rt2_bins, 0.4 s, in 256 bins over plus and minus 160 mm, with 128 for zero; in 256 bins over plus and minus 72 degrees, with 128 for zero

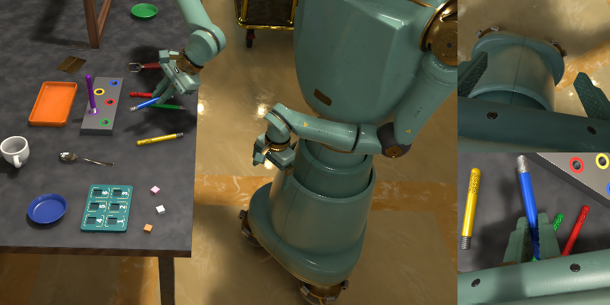R 487 -282 875, 50 -32 -81, -4 -94 35, 13. L 284 -23 665, 0 0 -100, 0 -100 0, 110. Camera 1046 564 1712, -49 -50 -72, -76 65 7

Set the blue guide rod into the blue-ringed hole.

0 133 94 145 88 155 189 255 128 128 128 128 128 128 0
